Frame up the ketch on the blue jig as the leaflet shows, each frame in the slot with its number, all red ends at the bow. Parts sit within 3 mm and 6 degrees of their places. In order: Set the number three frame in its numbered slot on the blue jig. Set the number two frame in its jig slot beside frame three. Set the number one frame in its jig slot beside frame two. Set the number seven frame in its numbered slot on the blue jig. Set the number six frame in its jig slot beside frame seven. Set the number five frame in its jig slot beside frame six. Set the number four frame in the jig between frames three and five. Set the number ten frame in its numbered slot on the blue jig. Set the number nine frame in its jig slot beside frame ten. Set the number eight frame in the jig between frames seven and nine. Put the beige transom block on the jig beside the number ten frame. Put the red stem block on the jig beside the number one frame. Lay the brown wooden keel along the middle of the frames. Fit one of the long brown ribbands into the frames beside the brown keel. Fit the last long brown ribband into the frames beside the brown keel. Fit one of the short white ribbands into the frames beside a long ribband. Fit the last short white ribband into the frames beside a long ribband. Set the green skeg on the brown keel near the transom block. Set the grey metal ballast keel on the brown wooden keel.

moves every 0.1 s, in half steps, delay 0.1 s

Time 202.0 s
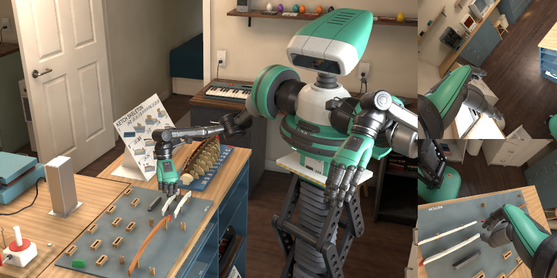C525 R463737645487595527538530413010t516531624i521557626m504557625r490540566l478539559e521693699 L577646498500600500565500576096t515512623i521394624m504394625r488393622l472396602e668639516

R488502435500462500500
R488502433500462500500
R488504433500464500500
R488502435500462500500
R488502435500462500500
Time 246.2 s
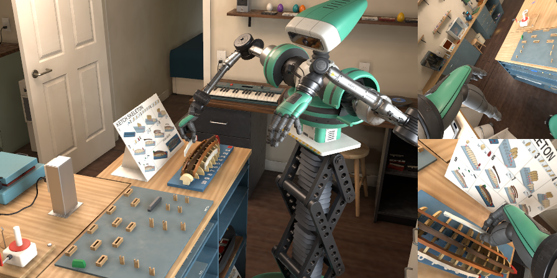C525 R480739764523597492409524533002t516529626i521546621m504547618r490540566l478539559e546637805 L556646576500600500583500556096t515512623i521394624m504394625r488393622l472396602e649638570

R500514500
R500506500
hold
hold
hold
hold
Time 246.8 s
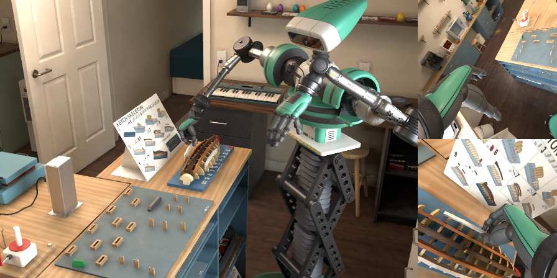C525 R480741764522597493409524533002t516529626i521546621m504547618r490540566l478539559e545639805 L556646576500600500583500556096t515512623i521394624m504394625r488393622l472396602e649638570

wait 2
R502502500500502500500
R502506500500504502500
R504510501500506502500
R504510501500506502500
R504510501500506502500
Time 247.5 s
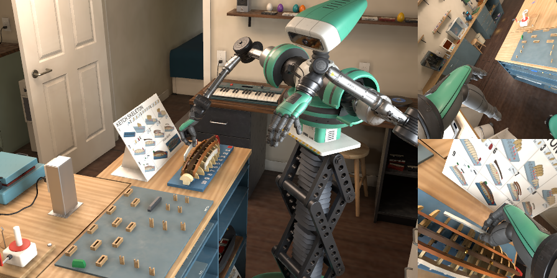C525 R480742764521597492410523536002t516529626i521546621m504547618r490540566l478539559e545640805 L556646576500600500583500556096t515512623i521394624m504394625r488393622l472396602e649638570

R502510500
R502510500
R500510500
R500512500
R500512500
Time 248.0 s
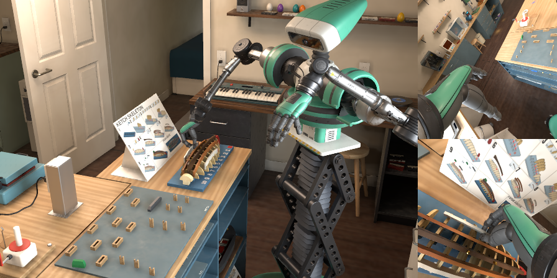C525 R480745764520598491410522538002t516529626i521546621m504547618r490540566l478539559e545642805 L556646576500600500583500556096t515512623i521394624m504394625r488393622l472396602e649638570

R500510500
R500510500
R500512500
R500512500
R500510500
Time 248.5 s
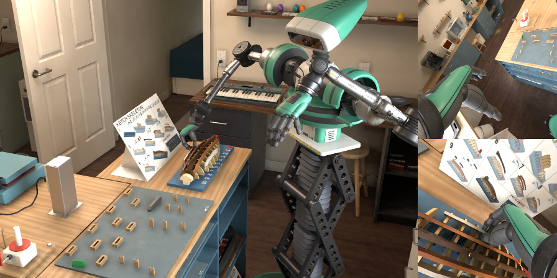C525 R481749764520598491410522538002t516529626i521546621m504547618r490540566l478539559e545645804 L556646576500600500583500556096t515512623i521394624m504394625r488393622l472396602e649638570

R500506500
hold
hold
R500502500t500499499i500505502m500505503
Rt500498499
Ri500505502m499505503
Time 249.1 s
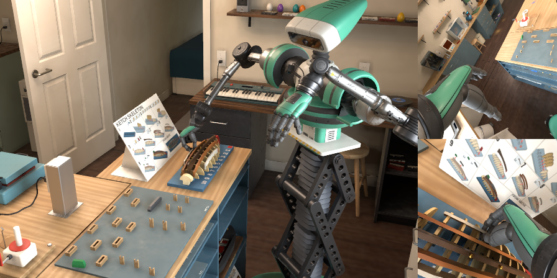C525 R480750764520598491410522538005t516529626i521548621m504549620r490540566l478539559e545646804 L556646576500600500583500556096t515512623i521394624m504394625r488393622l472396602e649638570

Rt500501499i501505502m499505503
Rt501504499i501503501
Rt501505499
Rt501506500i500501501
Ri500500501
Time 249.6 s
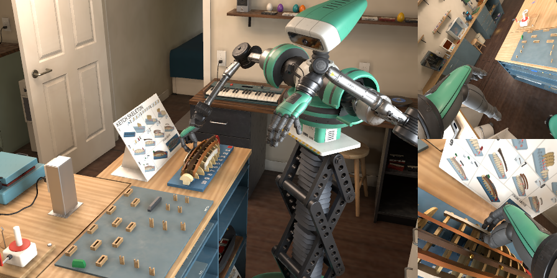C525 R481750764520598491410522538009t516530624i522553623m503555623r490540566l478539559e545646804 L556646576500600500583500556096t515512623i521394624m504394625r488393622l472396602e649638570

Ri500500501
Rt500502500i500501501
Rt499500500
Rt499499500i500501500
R500500500t499498499
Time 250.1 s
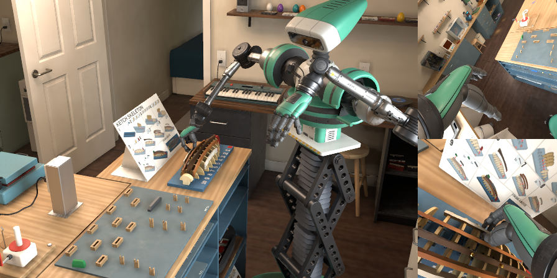C525 R481750764520598491410522538009t516531625i522555625m503555623r490540566l478539559e545646804 L556646576500600500583500556096t515512623i521394624m504394625r488393622l472396602e649638570

R502500498
R504498499t500499499
R504498499t500501499
R504496499t500502499
R504494499t500503500
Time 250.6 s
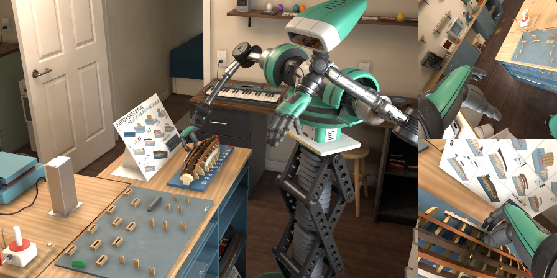C525 R481750764520598491410522538010t515530624i522555625m503555623r490540566l478539559e545645804 L556646576500600500583500556096t515512623i521394624m504394625r488393622l472396602e649638570

R502490498t500504500
R500486500t501505500
R498480502
R498472500t500501500
R497462495500498502500t499498501
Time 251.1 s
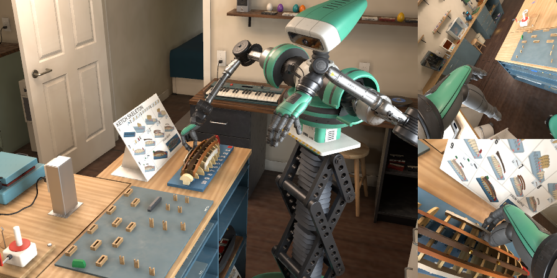C525 R481746764520598491410522538005t516535624i522555625m503555623r490540566l478539559e545641805 L556646576500600500583500556096t515512623i521394624m504394625r488393622l472396602e649638570

R488458486501486504500t499496501m500500501
R479462472501474504500t500497500i500501500
R474476463503468505500i499501500m501501501
R471492460503466507500m501501501
R469502460502464509500
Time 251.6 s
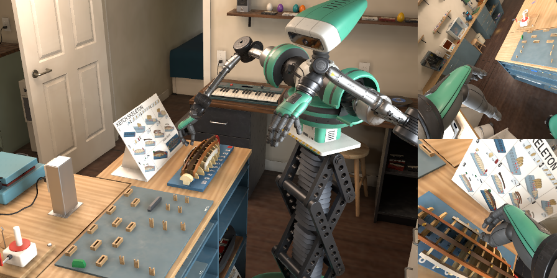C525 R477738757518598497404518520009t516532624i521556625m504556624r490540566l478539559e545642804 L556646576500600500583500556096t515512623i521394624m504394625r488393622l472396602e649638570

R471506460502462509500
R471508460502464509500i500501500
R471508460502464509500
R471508460503464507500
R471506460503464507500
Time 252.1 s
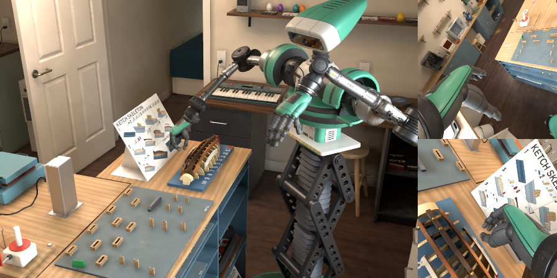C525 R468740747510599504402511486010t516532624i521557625m504557625r490540566l478539559e542653802 L556646576500600500583500556096t515512623i521394624m504394625r488393622l472396602e649638570

R471506460502464509500
R473508460502464509500e483530481
R473508460502462509500i500499500
R471508462502462509500
R471508462504464509500
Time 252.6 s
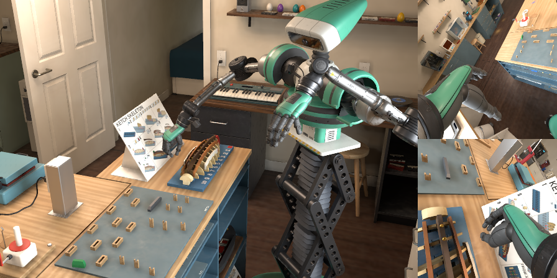C525 R460742736501600508412505453010t516532624i521557625m504557625r490540566l478539559e538663797 L556646576500600500583500556096t515512623i521394624m504394625r488393622l472396602e649639570

R471508460504464509500i500501500
R473508460502464509500
R473508462502464509500
R473508462502464509500i500499500
R471506462502462509500i500499500
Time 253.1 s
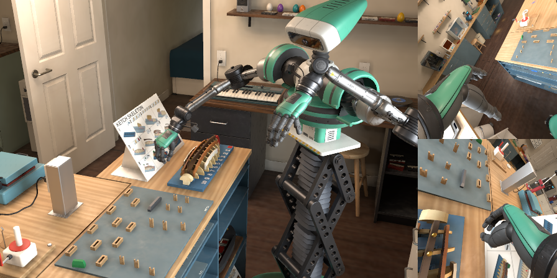C525 R452744725491599510432501427010t516532624i521557625m504557625r490540566l478539559e533670788 L556646576500600500583500556096t515512623i521394624m504394625r488393622l472396602e649639570

R471508462503462507500
R471508460505464507500
R473508460504464509500i500501500
R473508462502462509500
R472508464502464509500
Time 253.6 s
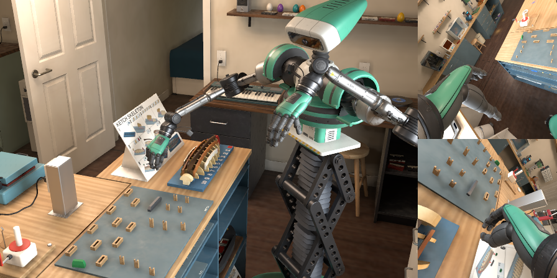C525 R444746715481598508461500408010t516532624i521557625m504557625r490540566l478539559e527676776 L556646576500600500583500556096t515512623i521394624m504394625r488393622l472396602e649639570

R474506467502468509500i500499500
R480504476503476507500i500499500
R489502484501484504500
R495502493502492502500
Ri500501500
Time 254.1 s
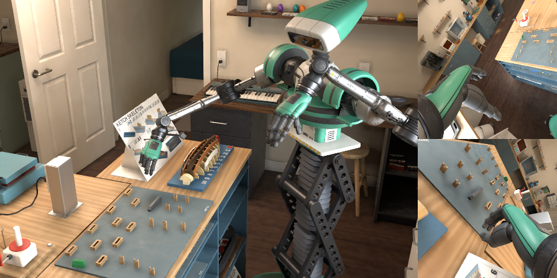C525 R438748707475597504483500401009t516532624i521556625m504557625r490540566l478539559e523678766 L556646576500600500583500556096t515512623i521394624m504394625r488393622l472396602e649639570

hold
hold
hold
Ri500499500 B502502500
B506506500
B510510500
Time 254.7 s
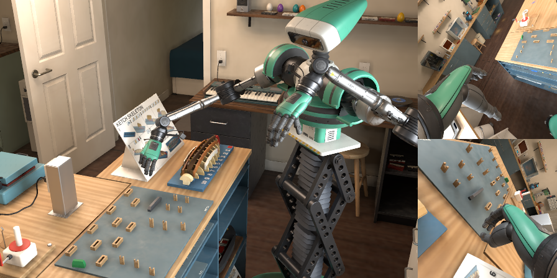C525 R438748707474597504483500401010t516532624i521557625m504557625r490540566l478539559e523678766 L556646576500600500583500556096t515512623i521394624m504394625r488393622l472396602e649639570

B514514500
Ri500501500 B518518500
B522522500
B526525500
B529529500
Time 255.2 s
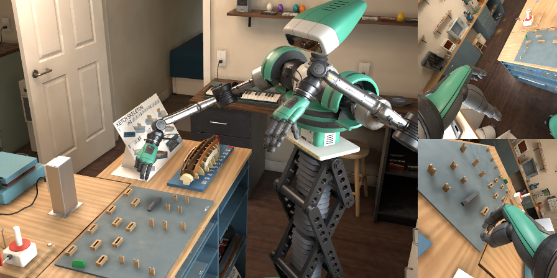C525 R433748695474597504483500401010t516532624i521557625m504557625r490540566l478539559e517678751 L551646564500600500583500556096t515512623i521394624m504394625r488393622l472396602e643639555

Ri500499500 B532532501
B534534501
B537536500
Ri500500501 B539539500
B541541500
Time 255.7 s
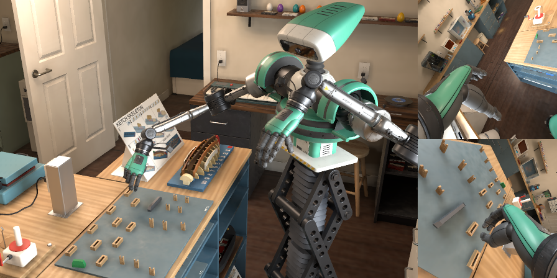C525 R424748670474597504483500401009t516532624i521556625m504557625r490540566l478539559e507678726 L542646539500600500583500556096t515512623i521394624m504394625r488393622l472396602e634639530

B542542500
Ri500501500 B543542500
B544543501
B544543501
Ri500500499 B543543500
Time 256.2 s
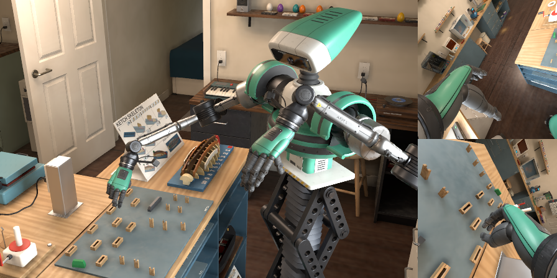C525 R412748639474597504483500401010t516532624i521557626m504557625r490540566l478539559e496678695 L531646508500600500583500556096t515512623i521394624m504394625r488393622l472396602e622639499

B542542500
B541541500
B540540500
Ri500499500 B538538500
B536536501
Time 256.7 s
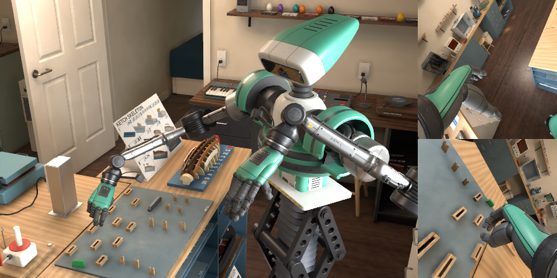C525 R401748609474597505483500401010t516532624i521557625m504557625r490540566l478539559e485678666 L520646478500600500583500556096t515512623i521394624m504394625r488393622l472396602e612639470

B534533501
B531530500
Ri500501500 B527527500
B523523500
B520520500
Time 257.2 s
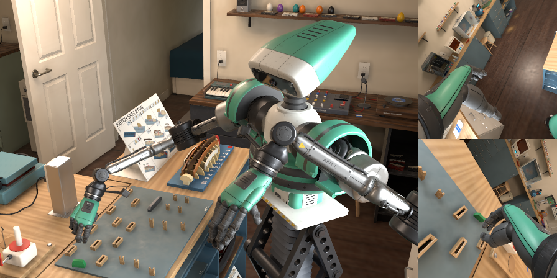C525 R393748587474597505484500401010t516532624i521557625m504557625r490540566l478539559e477678645 L511646456500600500583500556096t515512623i521394624m504394625r488393622l472396602e604639449

Ri500499500 B516516500
B512512500
B508508500
Ri500500501 B504504500
hold
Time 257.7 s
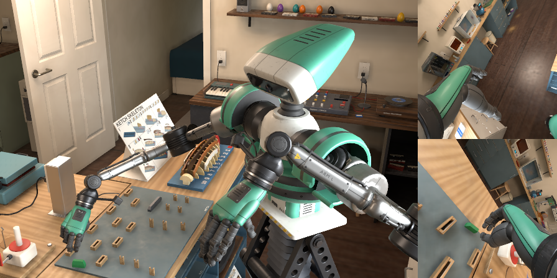C525 R389748577474597505484500401009t516532624i521556625m504557625r490540566l478539559e474678637 L508646447500600501583500556096t515512623i521394624m504394625r488393622l472396602e601639441

hold
Ri500501499
Ri500501500
hold
hold
